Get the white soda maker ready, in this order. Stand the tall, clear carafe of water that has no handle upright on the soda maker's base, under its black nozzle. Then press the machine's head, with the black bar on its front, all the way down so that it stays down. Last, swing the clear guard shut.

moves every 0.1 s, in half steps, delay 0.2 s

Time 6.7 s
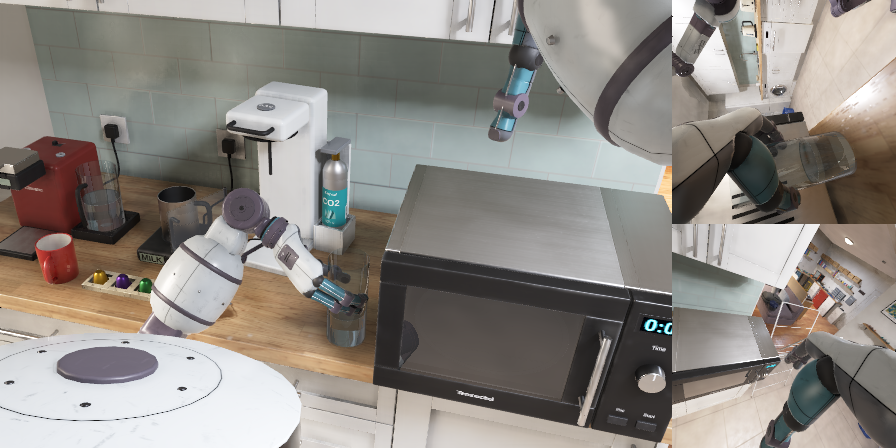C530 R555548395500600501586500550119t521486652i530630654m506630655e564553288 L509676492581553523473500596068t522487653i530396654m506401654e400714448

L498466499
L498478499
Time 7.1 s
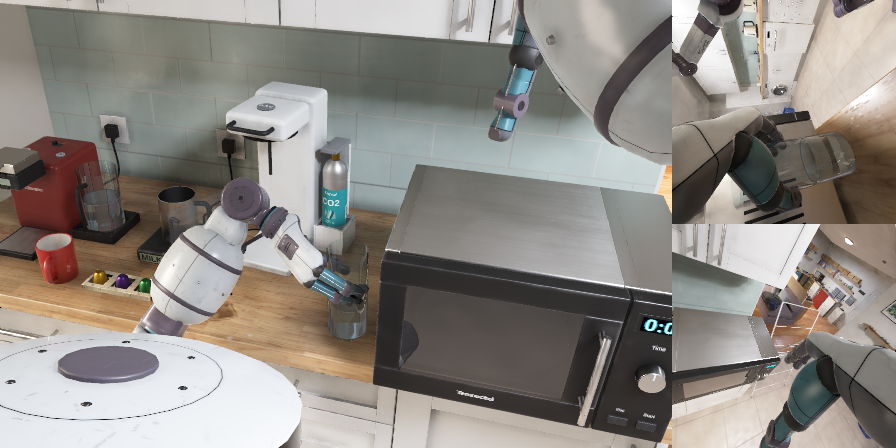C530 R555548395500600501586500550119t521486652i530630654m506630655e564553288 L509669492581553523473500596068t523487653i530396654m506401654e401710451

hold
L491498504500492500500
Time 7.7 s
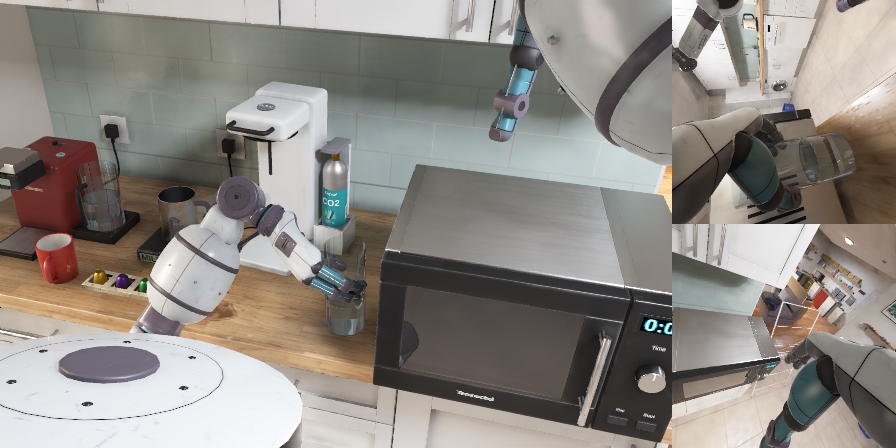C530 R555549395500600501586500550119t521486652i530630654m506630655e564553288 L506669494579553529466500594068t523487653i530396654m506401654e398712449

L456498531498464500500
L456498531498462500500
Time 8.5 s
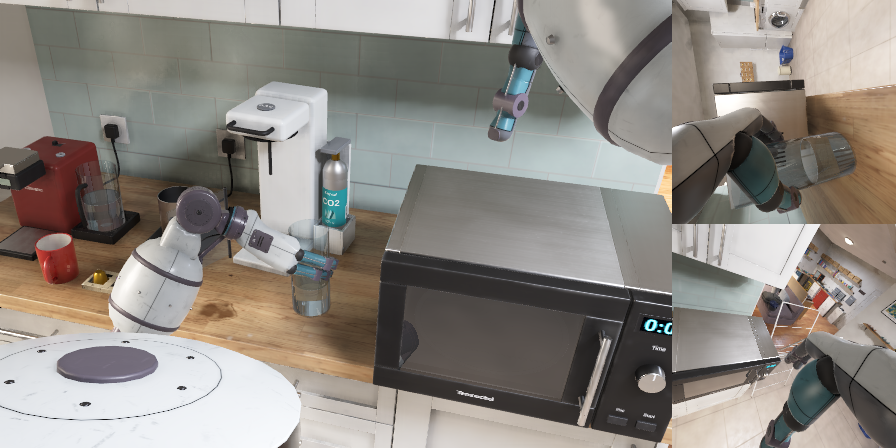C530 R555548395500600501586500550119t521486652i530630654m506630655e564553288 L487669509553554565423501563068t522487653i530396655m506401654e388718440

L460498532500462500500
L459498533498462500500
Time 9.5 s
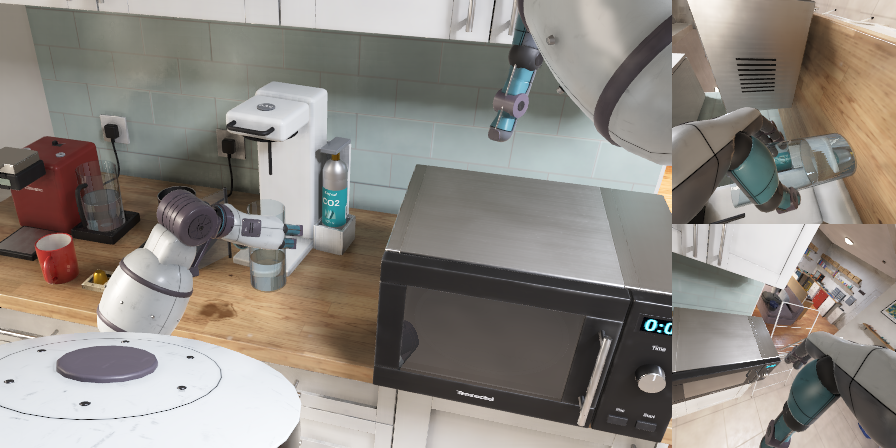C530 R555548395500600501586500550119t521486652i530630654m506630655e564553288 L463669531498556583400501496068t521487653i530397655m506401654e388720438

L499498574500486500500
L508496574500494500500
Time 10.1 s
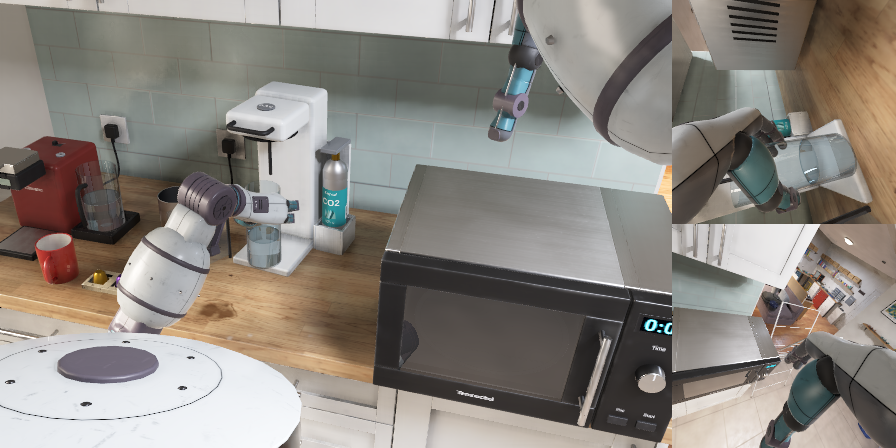C530 R555548395500600501586499550119t521486652i530630654m506630655e564553288 L462669555484557581402500480068t521487653i530397655m506401654e392711448

L510502535t501471496
L506506517
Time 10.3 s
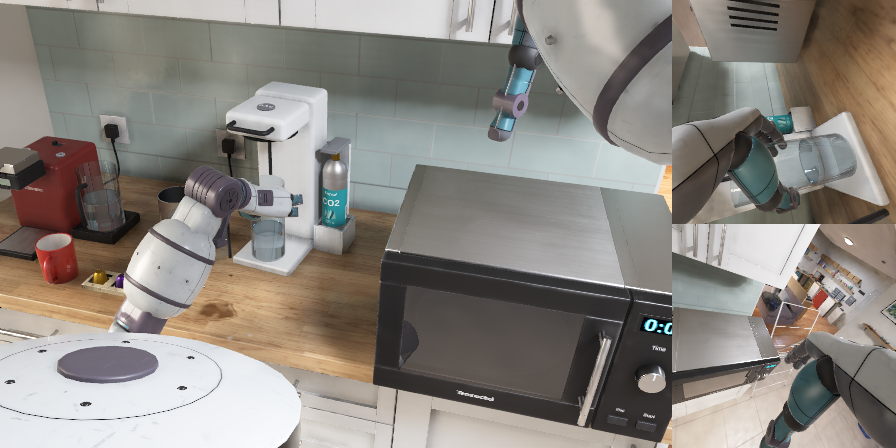C530 R555549395500600501586499550119t521486652i530630654m506630655e564553288 L463669562484556581402500480068t521487653i530397655m506401654e394709451

L501508506
L500506500
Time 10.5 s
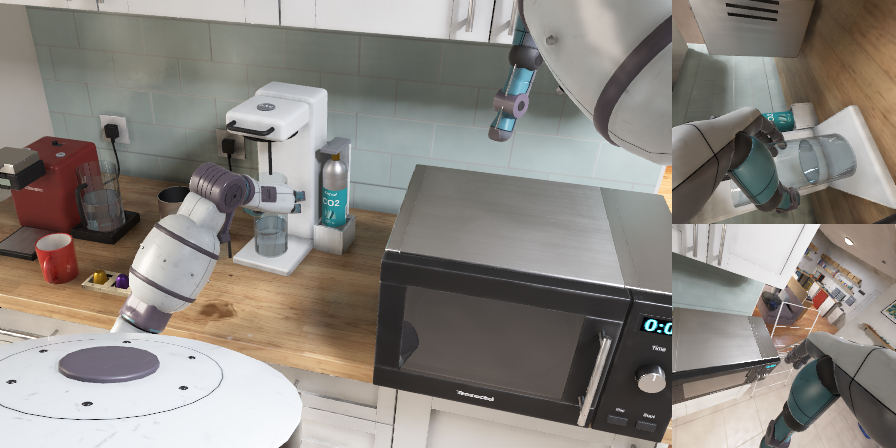C530 R555549395500600501586500550119t521486652i530630654m506630655e564553288 L464670565484556581402500481068t521487653i530397655m506401654e395708452

L501504498
hold
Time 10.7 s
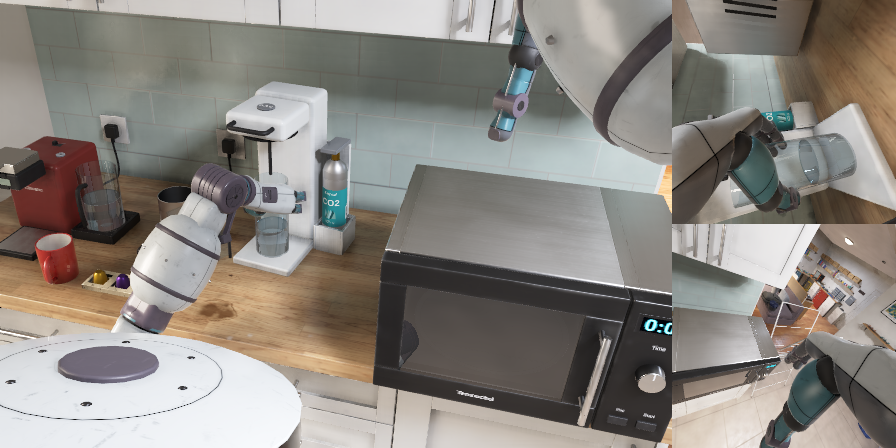C530 R555548395500600501586500550119t521486652i530630654m506630655e564553288 L464670566484556581402500481068t521487653i530397654m506401654e395708451

hold
Lt501478498i500514499m501508499
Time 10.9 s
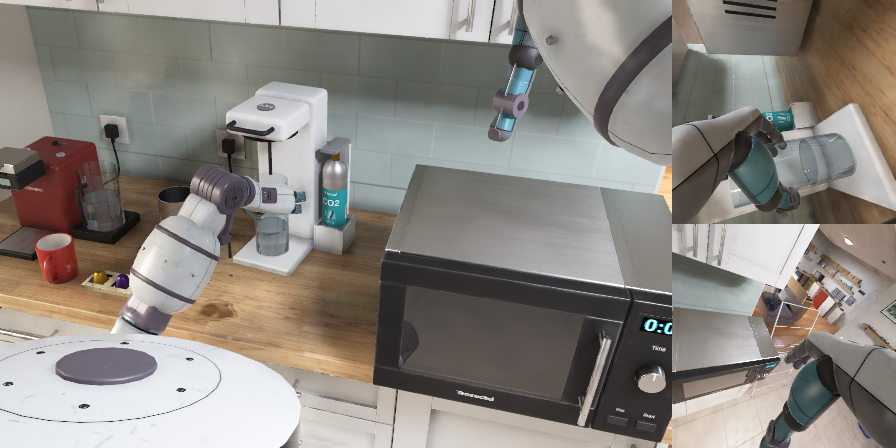C530 R555548395500600501586499550119t521486652i530630654m506630655e564553288 L464670565484556581402501481068t521487653i530397654m506401654e395709451

Lt500493500i500505500m500503500
L500502502t500501500i500499500m500499500
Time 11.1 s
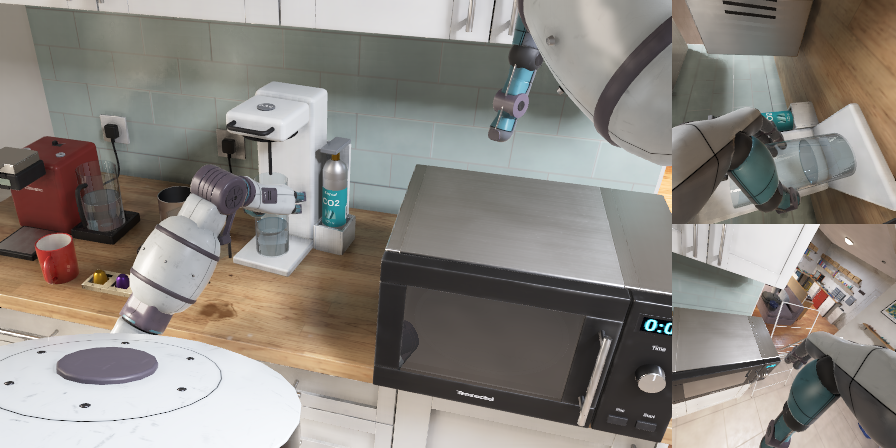C530 R555548395500600501586500550119t521486652i530630654m506630655e564553288 L464671565485556581402501481068t521487653i530397654m505401654e395709451

hold
Li500499500m500499500
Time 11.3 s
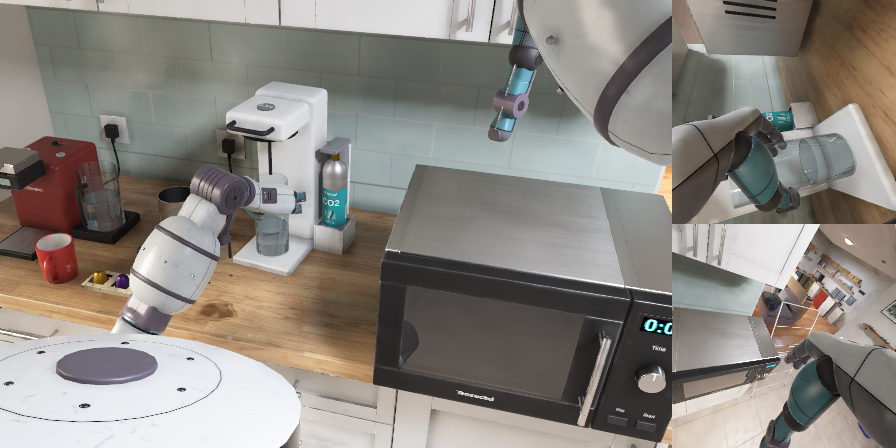C530 R555548395500600501586500550119t521486652i530630654m506630655e564553288 L464671565485556581402501481069t520488653i530396655m505400655e395709451

L501502498t501500500i500499500m500499500
L504500483t500502500i500497500m500497500
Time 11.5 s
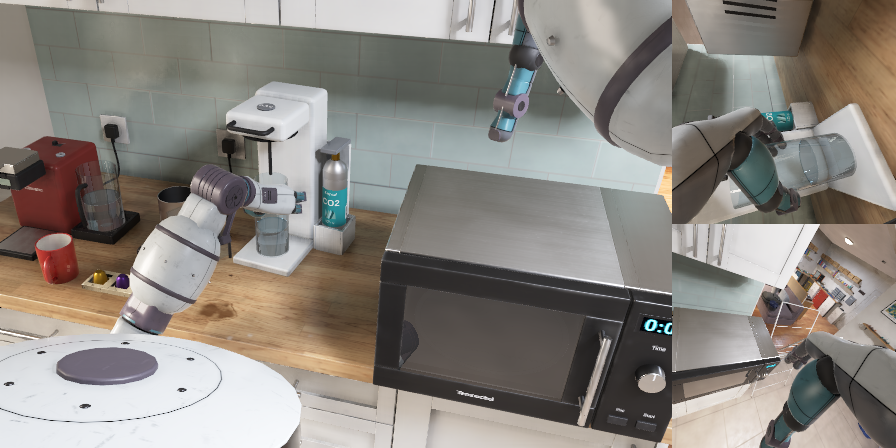C530 R555548395500600501586500550119t521486652i530630654m506630655e564553288 L464671565484556581402500481072t520490653i530395654m505399655e395709451

L508498465t501506500i500493500m500490500
L511496444t501509500i500491500m501486499
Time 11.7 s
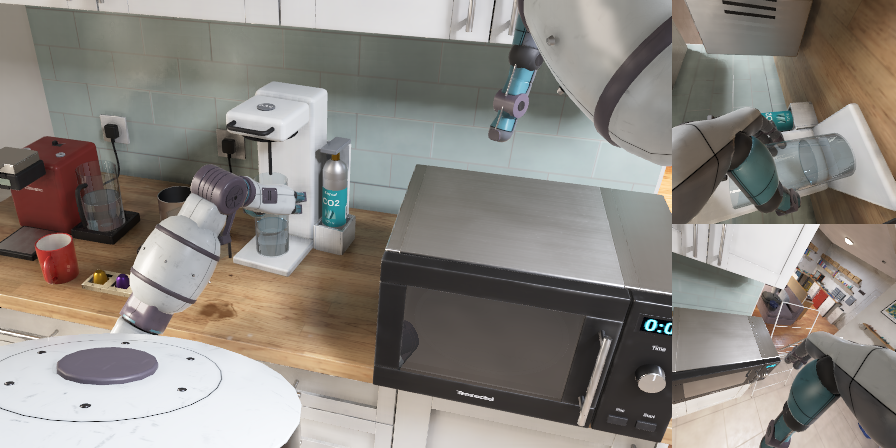C530 R555548395500600501586500550119t521486652i530630654m506630655e564553288 L464671565484556581402500481073t520490653i530394654m505399655e394709451

L514496429t501512500i500490500m501483499e501526477
L513488417500498498500t500507500m500490500e504530474
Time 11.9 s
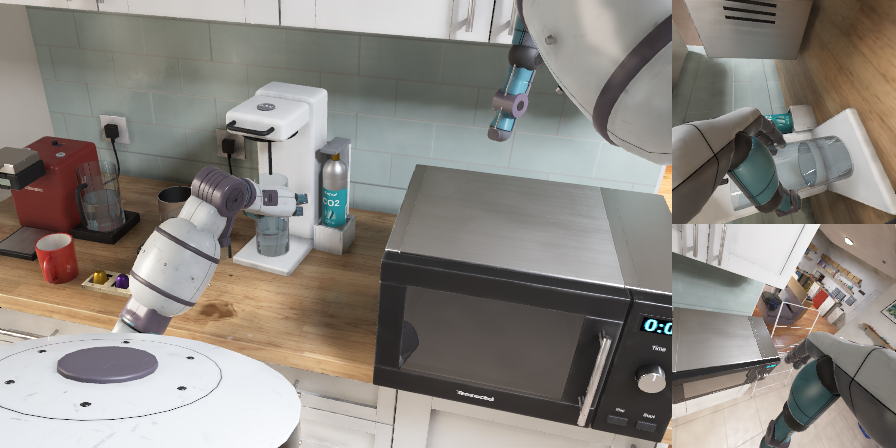C530 R555549395500600501586500550119t521486652i530630654m506630655e564553288 L465671561485556581402500481081t521493653i530390655m505393655e394711449

L509478411498496492500t500503500i500497500m500497500e507526478
L497462418496492484500m500502500e513520485
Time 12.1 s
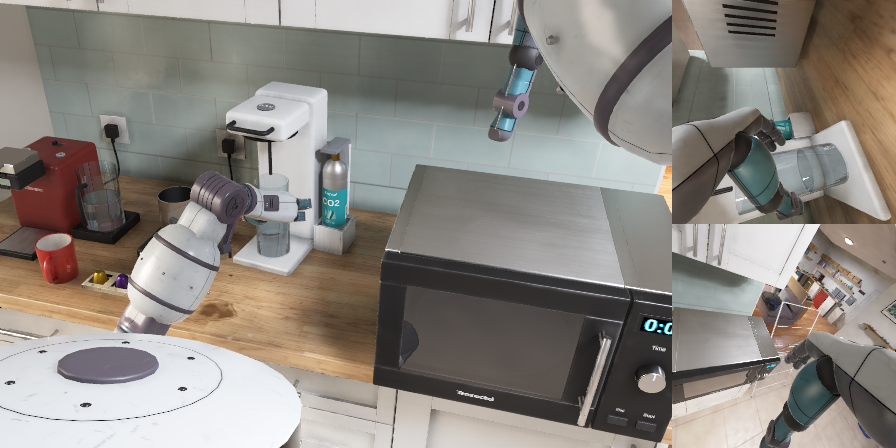C530 R555548395500600501586500550119t521486652i530630654m506630655e564553288 L467670552485556582402501481097t521501653i530384655m506382654e394714446

L485444430492490477500t500499500e521512495
L474428444491488471500e530504505
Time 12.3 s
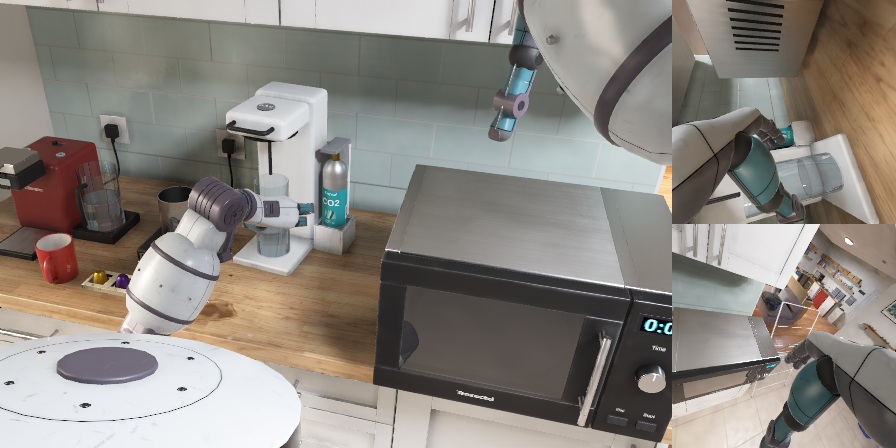C530 R555549395500600501586500550119t521486652i530630654m506630655e564553288 L467667543485557581402504480100t521502653i530382655m506381654e395717444

L469420456492484467500e536498514
L466418463492484465500e540492519
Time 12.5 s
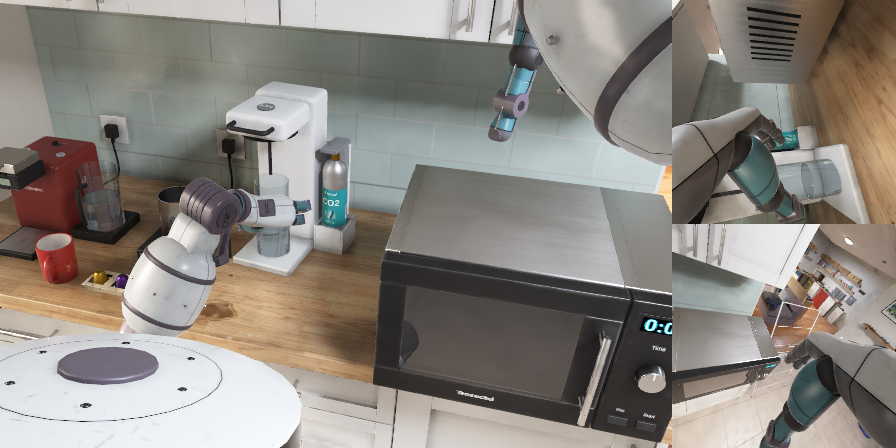C530 R555548395500600501586500550119t521486652i530630654m506630655e564553288 L465661535488560579404513476099t521502653i530382655m506382654e398718444

L466418463492484465500e541486523
L464418463492484465500
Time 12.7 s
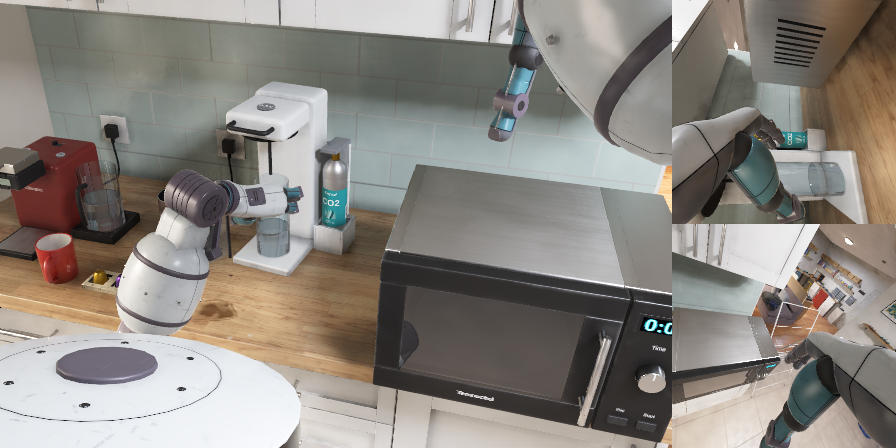C530 R555548395500600501586500550119t521486652i530630654m506630655e564553288 L462652531491563577408524470099t521501653i530382655m506382654e402717446

L464418461492484465500
L464418461492484465500
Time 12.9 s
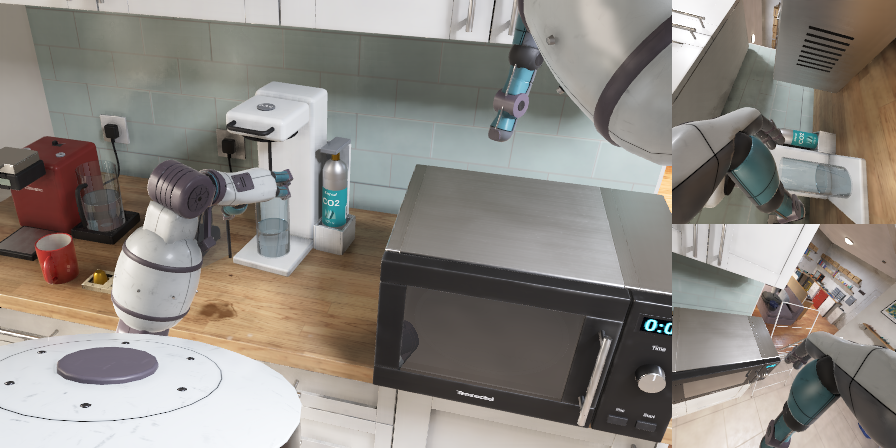C530 R555548395500600501586500550119t521486652i530630654m506630655e564553288 L459644527496567575413535464099t521501653i530382655m506382654e406715448

L464418463492484465500e538464536
L467420465492484465500e538458538
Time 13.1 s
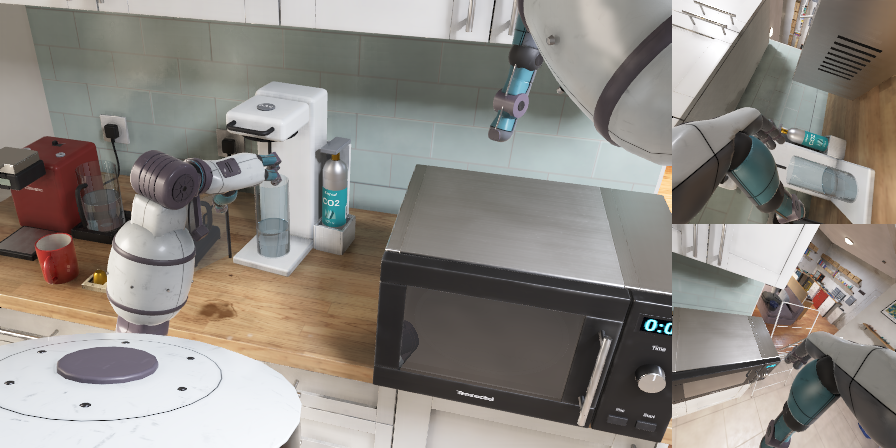C530 R555548395500600501586500550119t521486652i530630654m506630655e564553288 L455635523501569572421545458099t521501653i530382655m506382654e410712452

L467422467492484465500e532454540
L475434481492484467500e528458532
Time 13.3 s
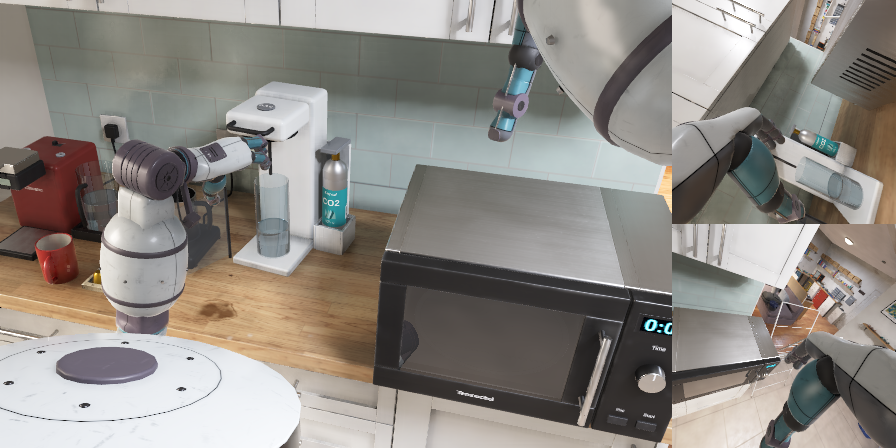C530 R555548395500600501586500550119t521486652i530630654m506630655e564553288 L451626519506571570430553453099t521501653i530382655m506382654e414708456

L484448504492486469500
L499468531492486469500
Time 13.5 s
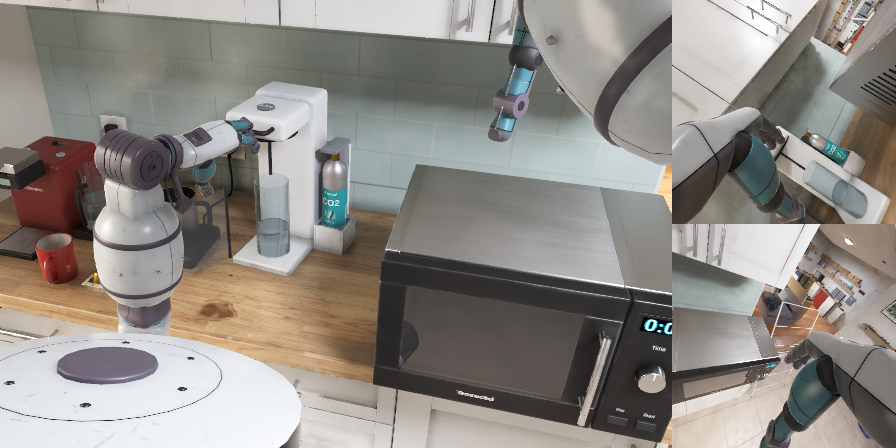C530 R555549395500600501586500550119t521486652i530630654m506630655e564553288 L448618515511572569440560447099t521501653i530382655m506382654e417704459

L509484553492486469500
L515494562493486473500
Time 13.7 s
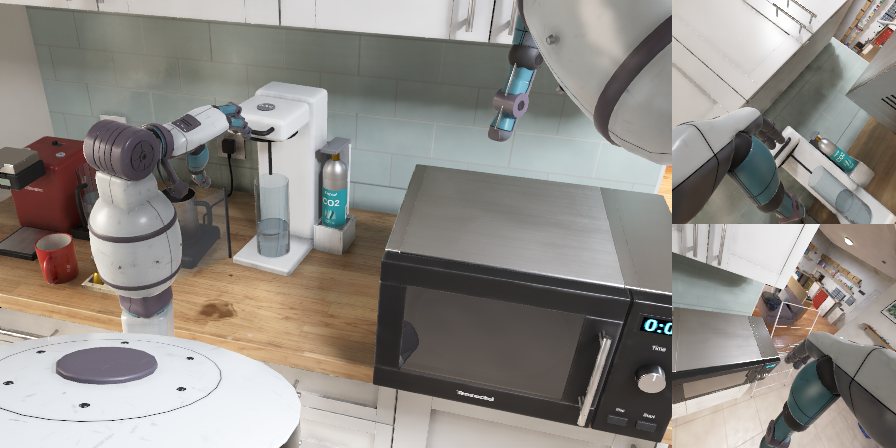C530 R555548395500600501586499550119t521486652i530630654m506630655e564553288 L447613516517572567450565442099t521501653i530382655m506382654e421701461

L517502560496488476500
L514518548498492482500
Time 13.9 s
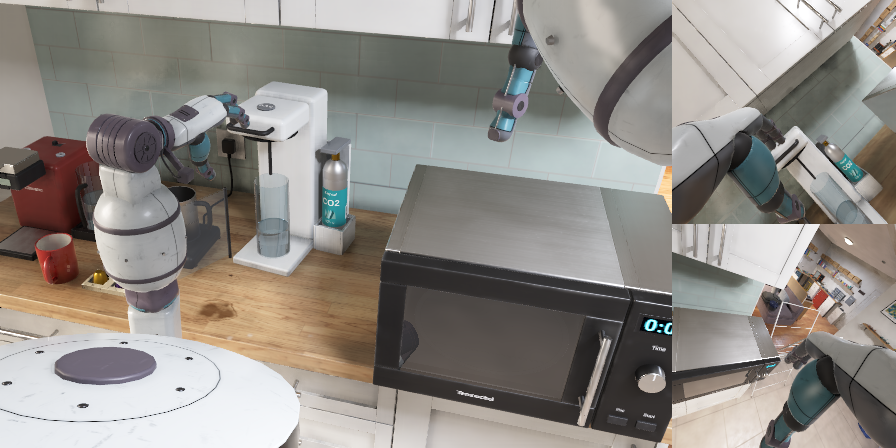C530 R555548395500600501586499550119t521486652i530630654m506630655e564553288 L449612522522572565461568438099t521501653i530382655m506382654e424701461

L510532533499494488500
L504544517501496494500
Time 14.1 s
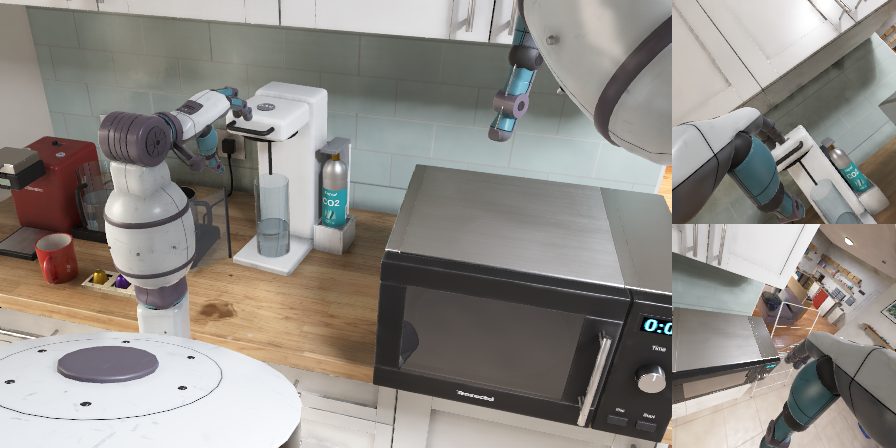C530 R555549395500600501586500550119t521486652i530630654m506630655e564553288 L450612528525572565469569435099t521501653i530382655m506382654e428703460

L501554506
L500564502e512554456
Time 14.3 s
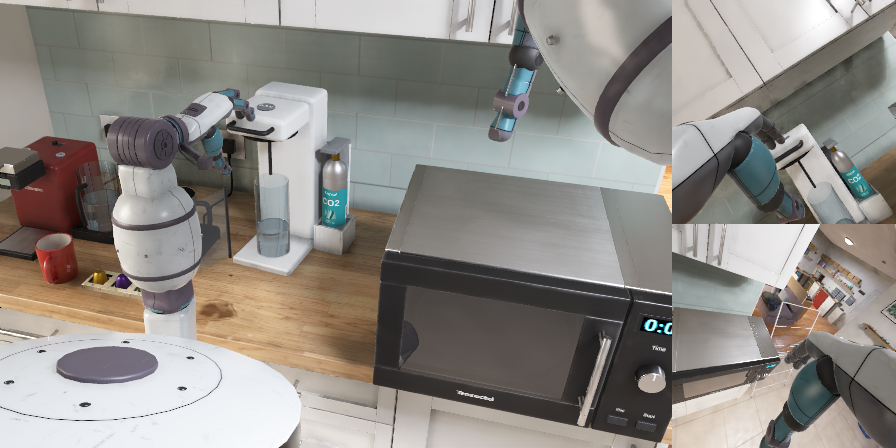C530 R555548395500600501586500550119t521486652i530630654m506630655e564553288 L451615531527571565472570434099t521501653i530382655m506382654e429705459

L502572500m500503501e513558450
L502580501i500504501e509560444
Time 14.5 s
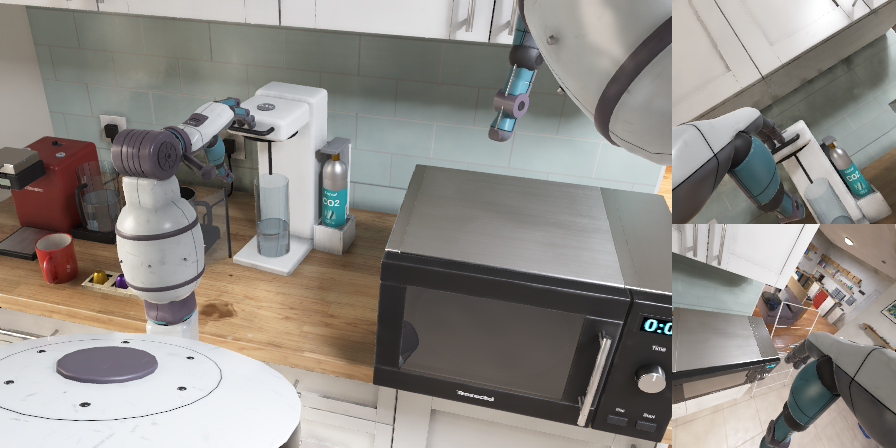C530 R555548395500600501586500550119t521486652i530630654m506630655e564553288 L451622531527570566474571435101t521501653i530379654m506380654e431712452

L502580501i500505501m500504501e505556443
L502578501i500505501m500505501e504554441
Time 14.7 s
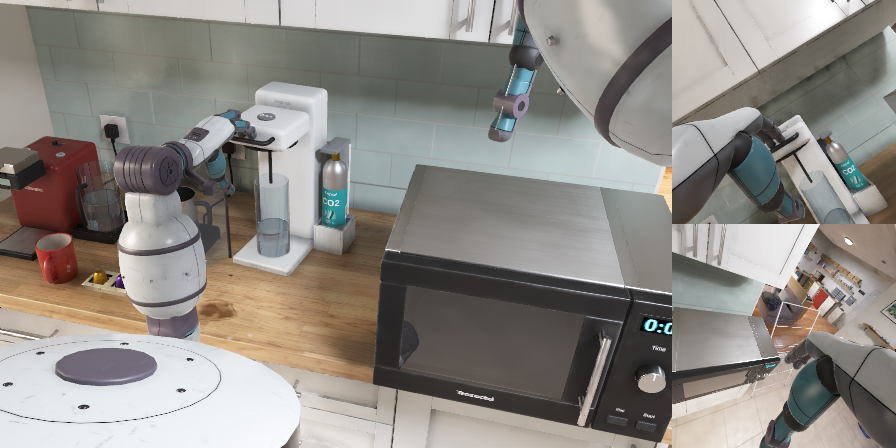C530 R555548395500600501586500550119t521486652i530630654m506630655e564553288 L451629531527570566474571435101t521501653i530380654m506380654e432719447

L500572502e503548444
L502562500i500505500e501538454
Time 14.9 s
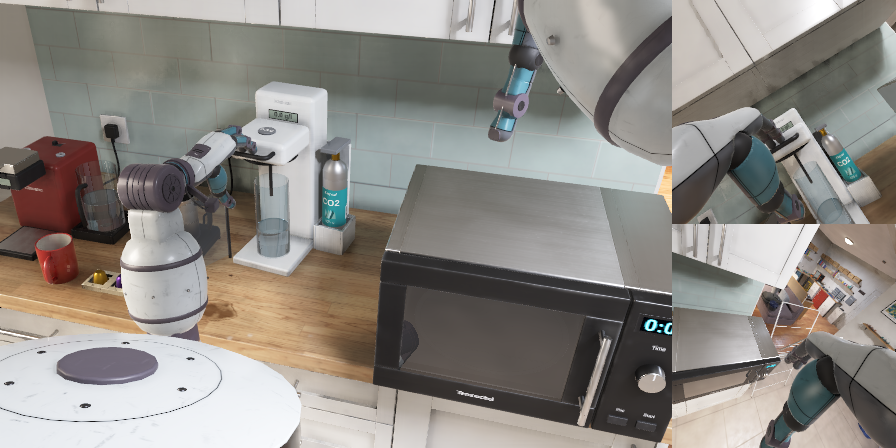C530 R555548395500600501586500550119t521486652i530630654m506630655e564553288 L451637532527570566474571435100t521501653i530381654m506381654e433724440

L502548500m500504500e500528467
L500526502
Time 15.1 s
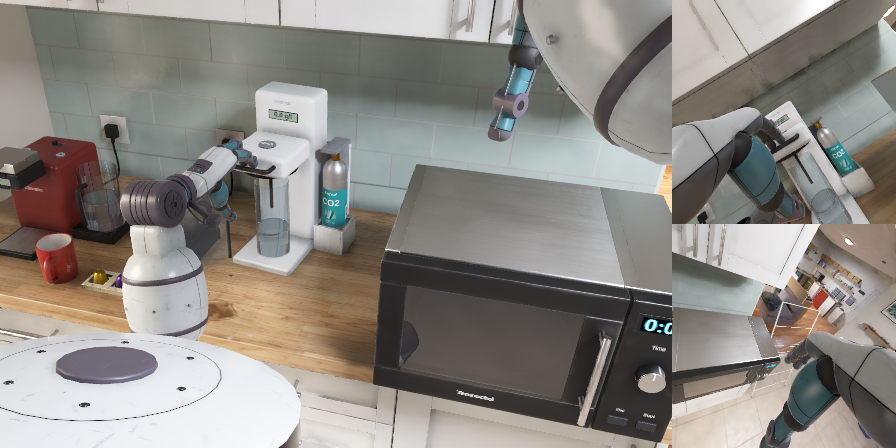C530 R555548395500600501586500550119t521486652i530630654m506630655e564553288 L451644532527570566474571435099t521501653i530382655m506382655e433729435

L500510500
Li500503501
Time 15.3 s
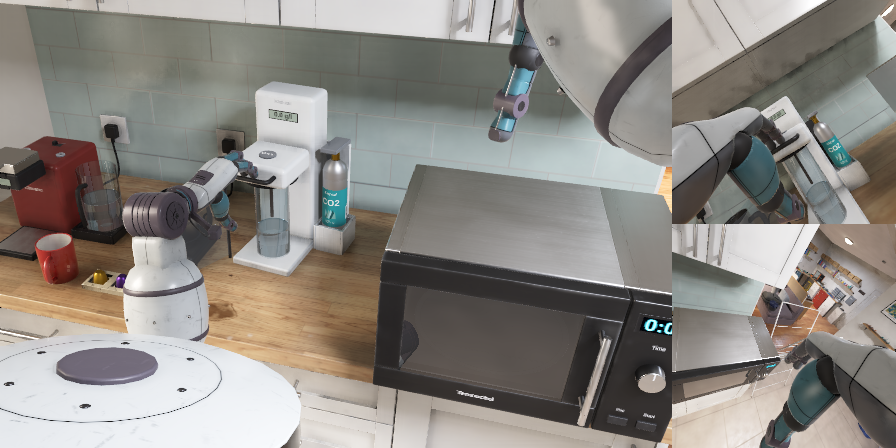C530 R555548395500600501586500550119t521486652i530630654m506630655e564553288 L451648532527570566474571435097t521501653i530384654m506383655e433730433

hold
L500502500t500501500i500502501m500502500
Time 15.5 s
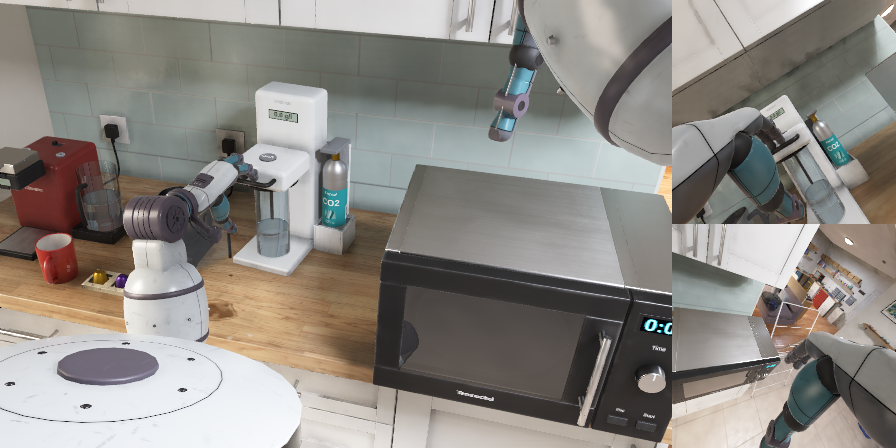C530 R555548395500600501586500550119t521486652i530630654m506630655e564553288 L451648532527570566474571435098t521501653i530383654m506383655e433731433

L489494490t500505500i500498501m500498500
L474484477t500508500i500494501m500493500
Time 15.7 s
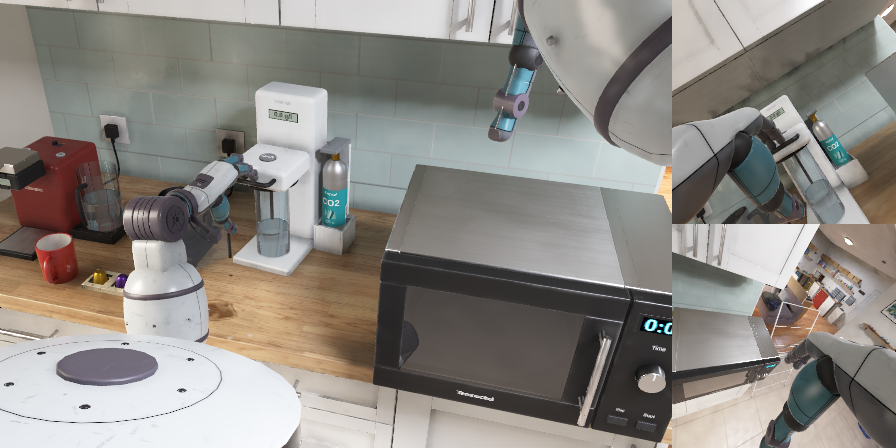C530 R555548395500600501586500550119t521486652i530630654m506630655e564553288 L451648531527570566474571435098t521501653i530383655m506382655e433731433

L452480472498502500500t500510499i500491500m500488500
L436482474496504501500t500508498i500491498
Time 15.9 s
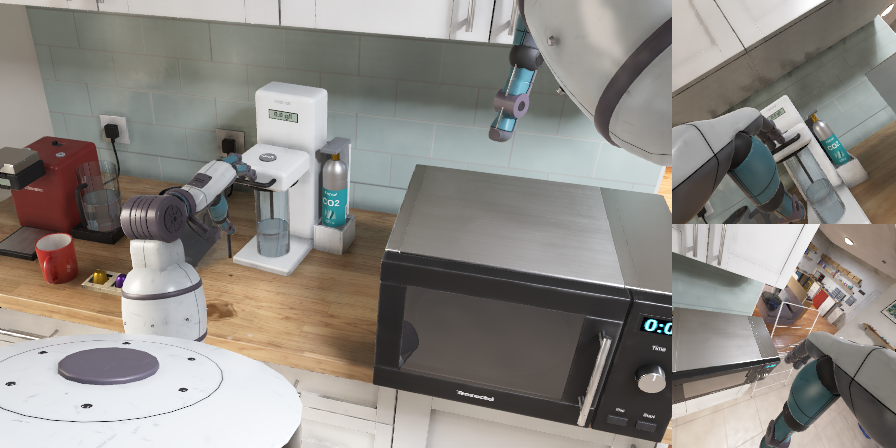C530 R555549395500600501586500550119t521486652i530630654m506630655e564553288 L449647529527571566474571435106t521506653i530380655m506380655e431730434

L418492485496504501500e461486518
L406504494495506503500e458486514
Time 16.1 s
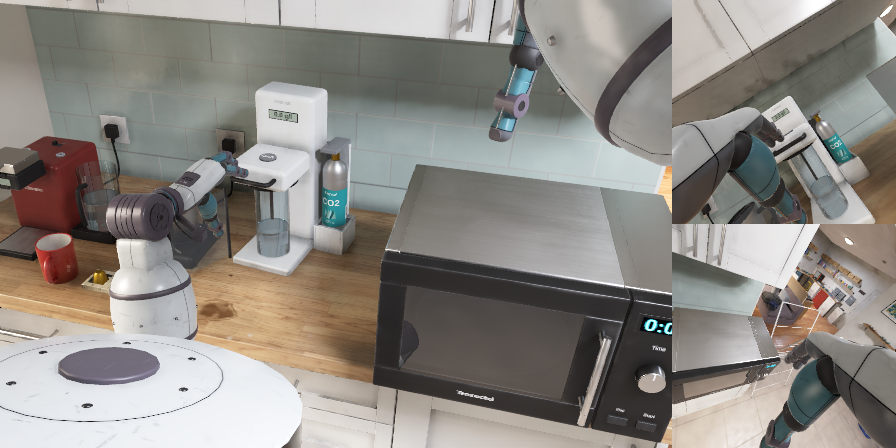C530 R555548395500600501586500550119t521486652i530630654m506630655e564553288 L442645526527571565473570434118t521512652i530375655m506372655e427729435

L397510498493506504500e450486516
L395512499492506502500m500499500e448484517
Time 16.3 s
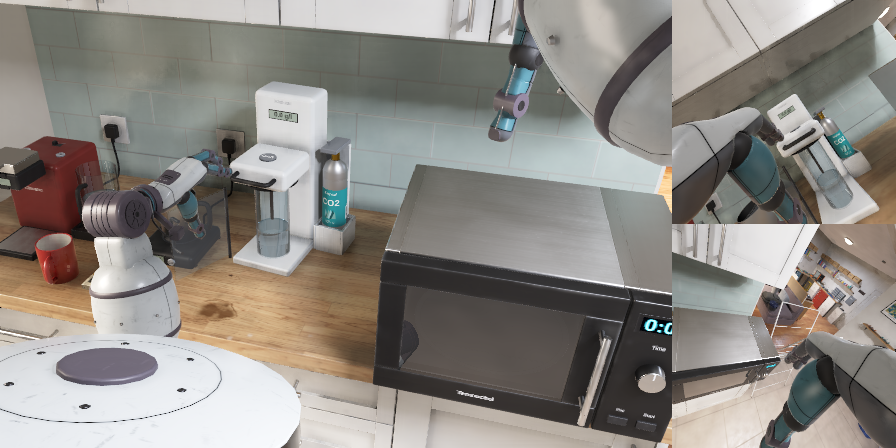C530 R555548395500600501586500550119t521486652i530630654m506630655e564553288 L432645525528572563471569434119t521514652i530374655m506370655e423728437

L405518500492506502500e455488511
L425526504495506503500
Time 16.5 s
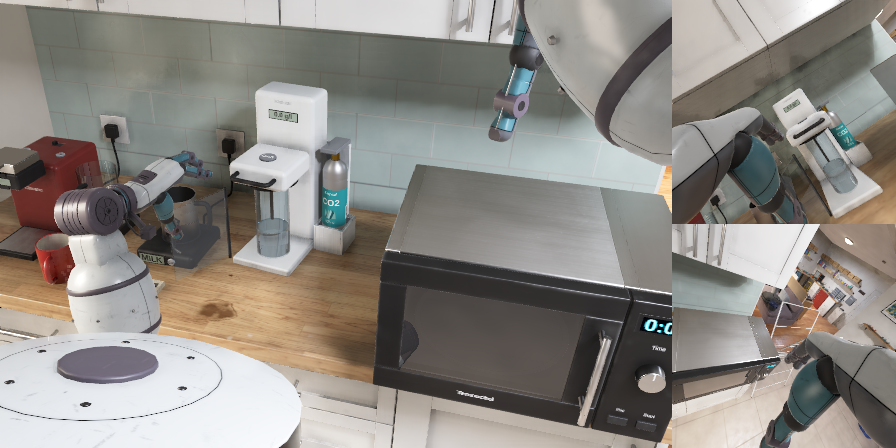C530 R555549395500600501586500550119t521486652i530630654m506630655e564553288 L421647525529574561468567433119t521514651i530374655m506370655e418726438

L449540510497504503500
L471554517
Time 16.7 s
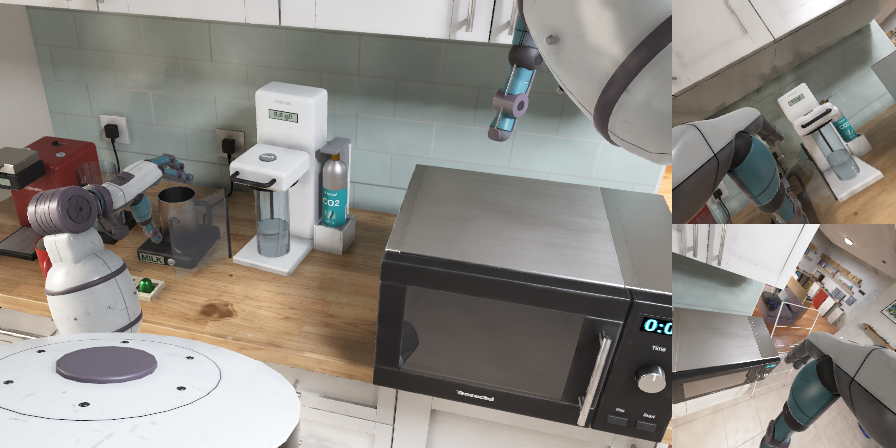C530 R555548395500600501586499550119t521486652i530630654m506630655e564553288 L413649525529575559466566433119t521514651i530374655m506370655e414726438

L494568524496500501500
L510572526e526532463
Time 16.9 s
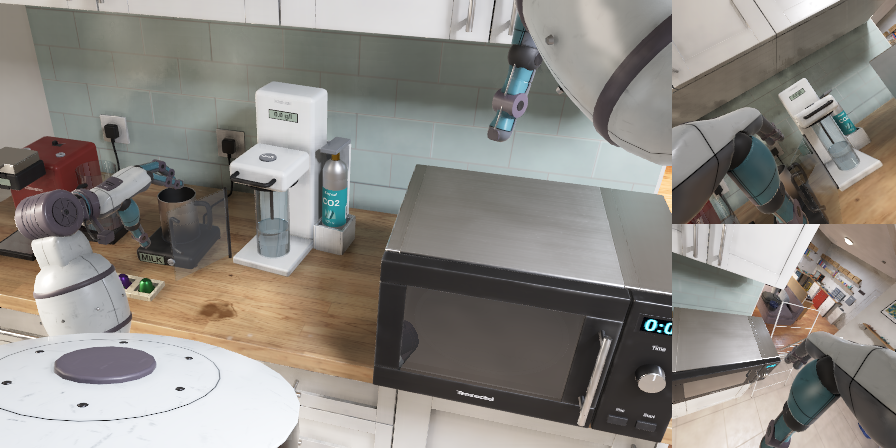C530 R555548395500600501586500550119t521486652i530630654m506630655e564553288 L409655527530576558465565432119t521514651i530374655m506370655e413728436

L519566520500500500500e532530463
L522554507e528528464
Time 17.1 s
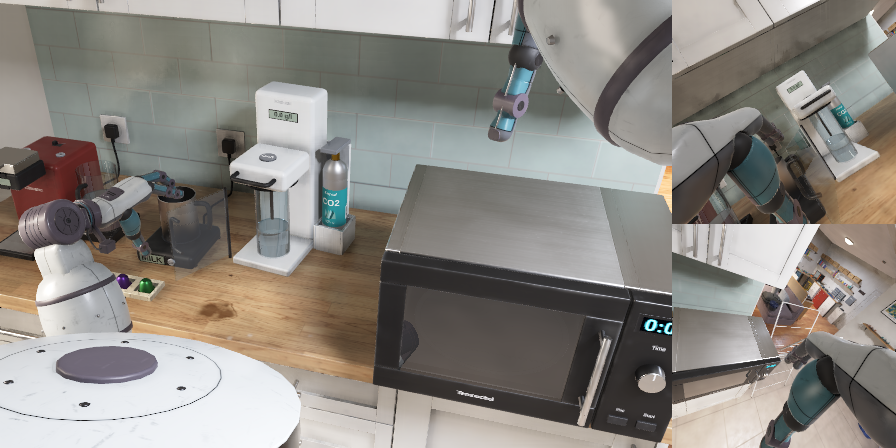C530 R555548395500600501586500550119t521486652i530630654m506630655e564553288 L410663530530577557465564432119t521514651i530374655m506370655e415731432

L530536487502502500500e525526465
L538522470504506499500i500496499e526524465
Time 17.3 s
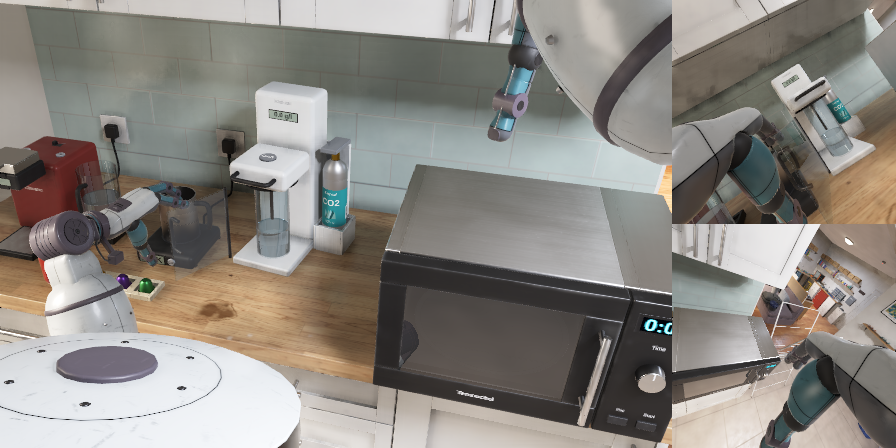C530 R555548395500600501586500550119t521486652i530630654m506630655e564553288 L412669531530577557465564432119t521514651i530374655m506370655e418734428

L546514462504508499500e528520464
L553510463503510497500e529518468
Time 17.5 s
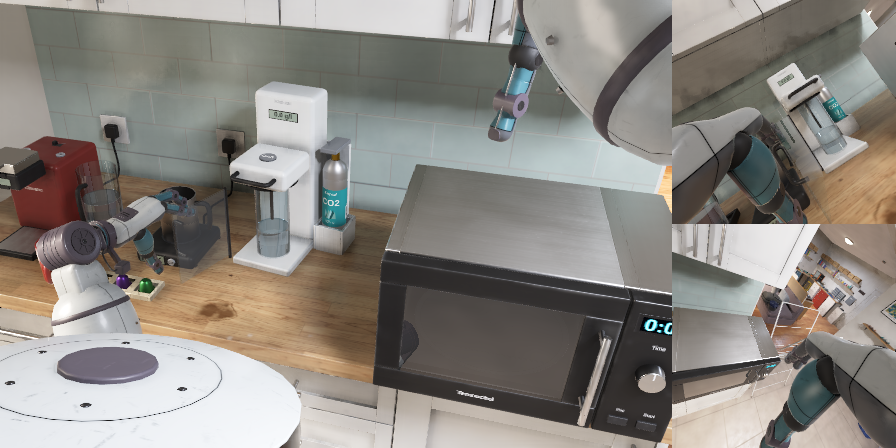C530 R555548395500600501586500550119t521486652i530630654m506630655e564553288 L416671528531576557464565433119t521514651i530374655m506370655e421737425

L559506471505512497500e531514474
L562504483505514497500e530510480
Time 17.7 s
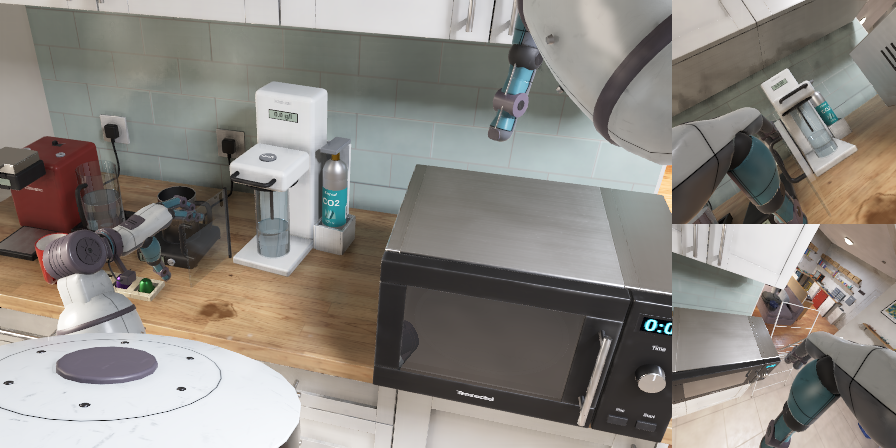C530 R555548395500600501586500550119t521486652i530630654m506630655e564553288 L422672524534575557462567436119t521514651i530371654m506370655e425739421

L565504499505514497500e530506487
L564504509505512497500e529502493
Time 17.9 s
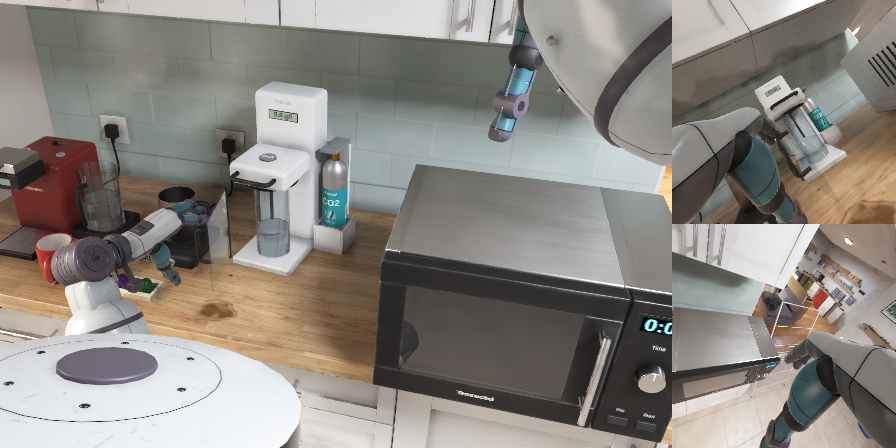C530 R555548395500600501586500550119t521486652i530630654m506630655e564553288 L429673522537573557460568439119t521514651i530371654m506370655e428740418

L562504520505512495500e529498499
L559504531505512495500e524494506
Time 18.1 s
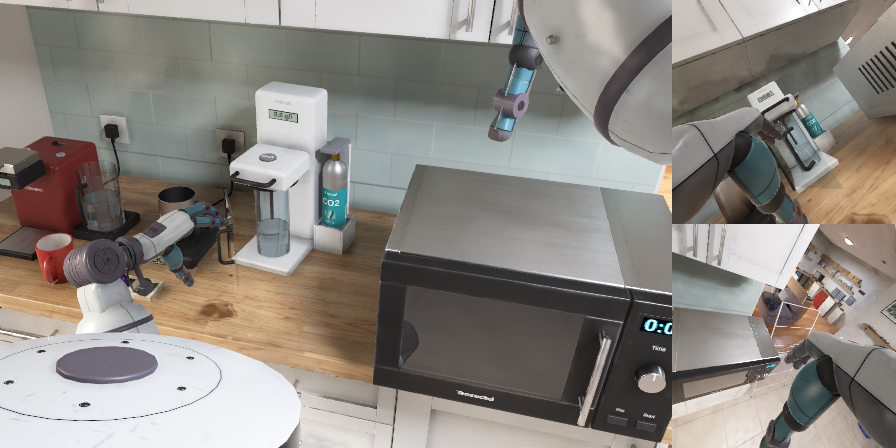C530 R555548395500600501586500550119t521486652i530630654m506630655e564553288 L436673523541571557458570442119t521514651i530371654m506370655e431740418

L550504537505512497500e520492514
L540504540503510497500
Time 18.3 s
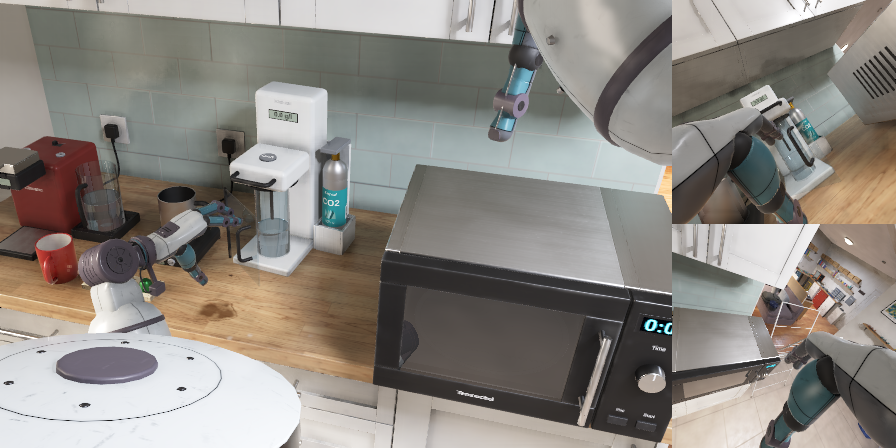C530 R555548395500600501586499550119t521486652i530630654m506630655e564553288 L442673526545570556457572445119t521514651i530371654m506370655e434740418

L527502535503508497500
L519500528503506497500
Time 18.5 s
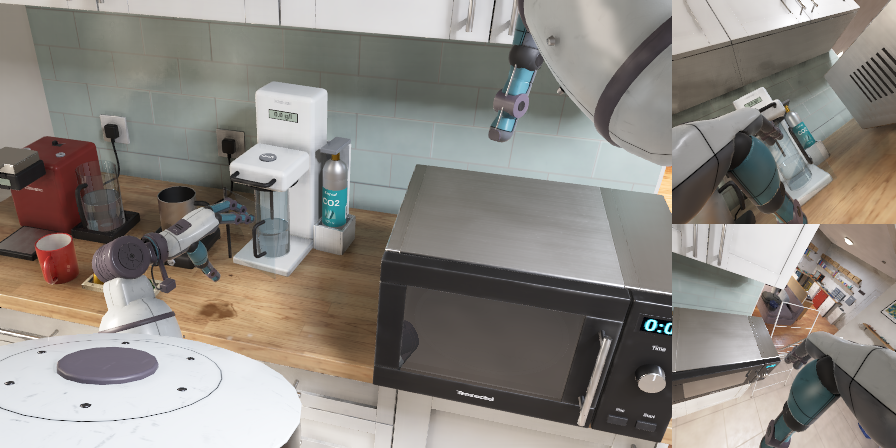C530 R555549395500600501586500550119t521486652i530630654m506630655e564553288 L447674530547569555455573448119t521514651i530371654m506370655e435739420

L510500516
hold
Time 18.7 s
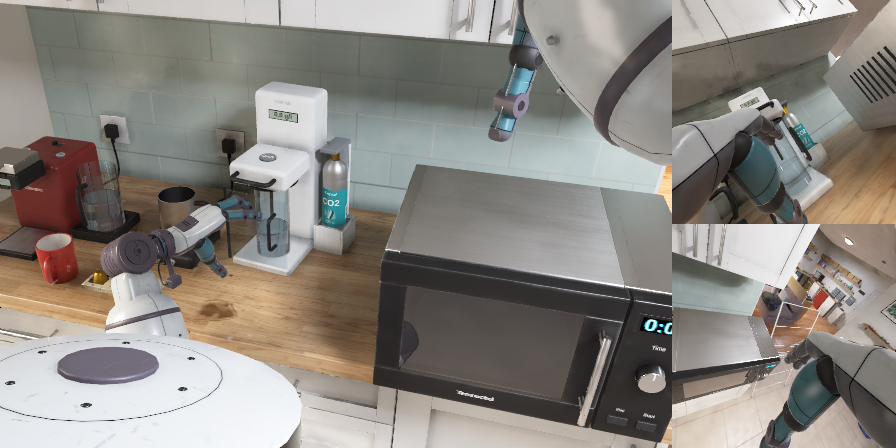C530 R555548395500600501586500550119t521486652i530630654m506630655e564553288 L449673533549567555455574450119t521514651i530371654m506373655e435738422

Lm499494499
Lm499493499
